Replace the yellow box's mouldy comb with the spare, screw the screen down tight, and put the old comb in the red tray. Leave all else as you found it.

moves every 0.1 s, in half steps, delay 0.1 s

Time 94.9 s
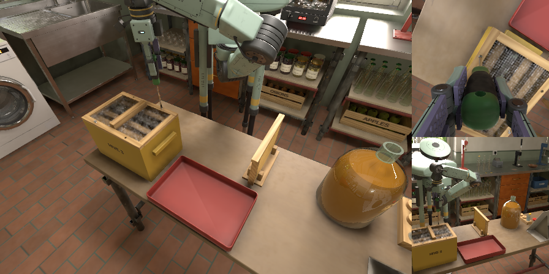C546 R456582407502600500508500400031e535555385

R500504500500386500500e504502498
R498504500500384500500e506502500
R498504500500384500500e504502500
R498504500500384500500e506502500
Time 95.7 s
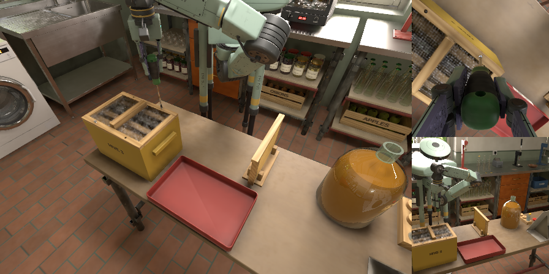C546 R455582408499600502599500514031e537555385

R498504498500394500500e502502500
R498504498500434500500
Re500502498
hold
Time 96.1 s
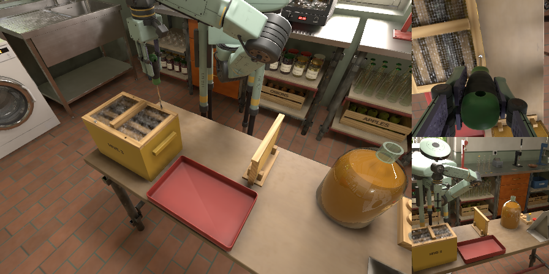C546 R455582407498600502566500575031e537554386

hold
R500496500
R500490500500506500500
R500490502500546500500e474528476
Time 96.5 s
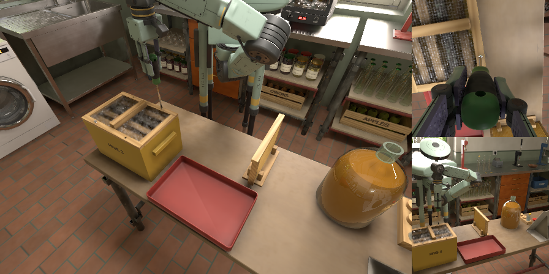C546 R455582407498600502566500575031e537555385

R502496502500592500500e455554457
R502502500500610500500e455550463
R502502500500612498500e475524484
R500500500500612500500e492500501
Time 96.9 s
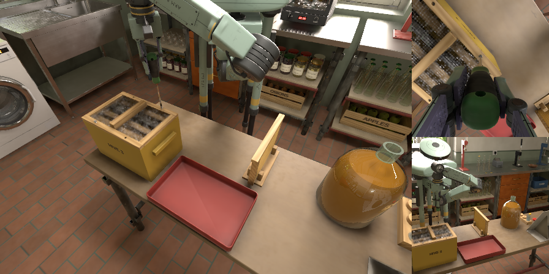C546 R455581407499600503596500528031e530563379

R502498500500614500500e500494504
R502500500500614500500e502492504
R502500500500612500500e502492506
R500500500500612502500e502492506
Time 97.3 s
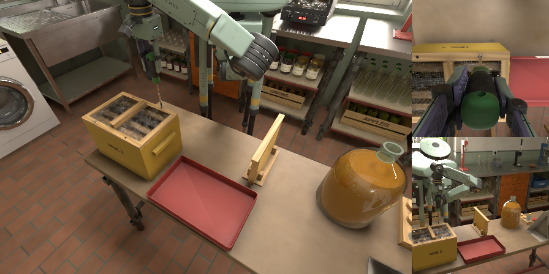C546 R455581407502600502577500436031e529563379

R500498498500612502500e502492504
R502498498500614500500e502494504
R502500498500614500500e502496504
R500500498500612500500e502498502
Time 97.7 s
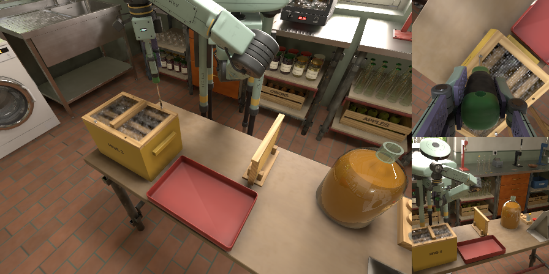C546 R456581407503600500502500400031e529561380

R498500498500610500500e500498500
R498500498500612500500e500500500
R498500500500612500500e502502498
R500500500500614500500e502504498
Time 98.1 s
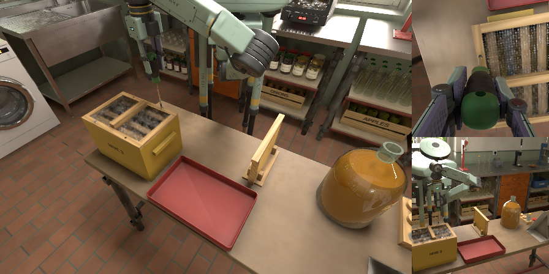C546 R455581407502600498426500433031e529561380

R498500500500614500500e500506496
R498500500500614500500e500506496
R498500500500612500500e500506496
R498500500500612500500e500506496
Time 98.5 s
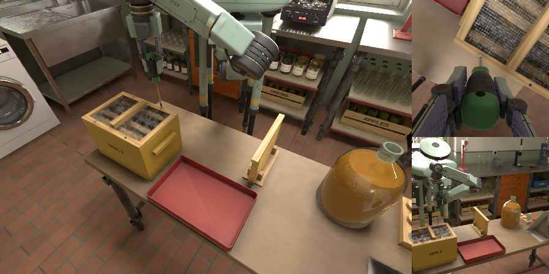C546 R455581407500600497401500513031e529562379

R498498500500612500500e500506496
R498498502500612500500e498506496
R500500502500606500500e500508496
R500508500500564500500e502508496
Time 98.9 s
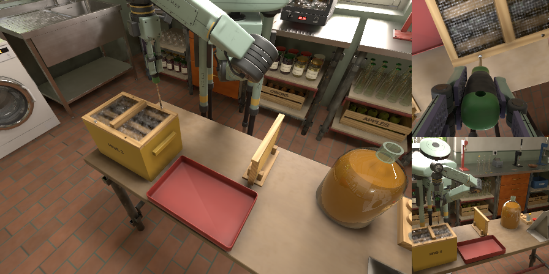C546 R455581407498600498437500578031e529564378

R500512500500516500500e506502500
R500508498500456500500e523476515
R502506498500410500500e538452534
R502506498500388500500e530460530
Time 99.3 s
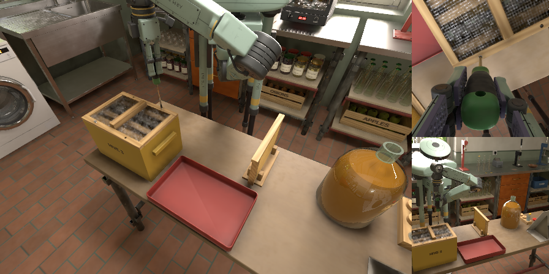C546 R455582407498600498441500580031e531562379

R502506498500384498500e509484513
R500504498500386498500e498496502
R502504498500384500500e498496502
R502504500500384500500e498502498
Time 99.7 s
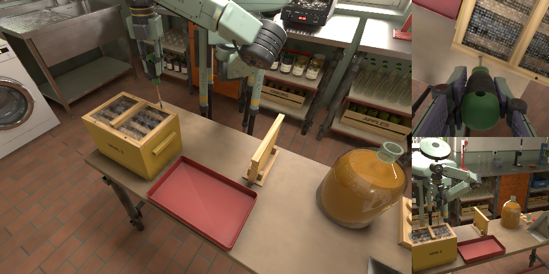C546 R455582407500600497400500508031e534557383

R502504500500382500500e498502498
R500504500500386500500e505490508
R502504500500384500500e509486511
R502504500500384500500e506494506
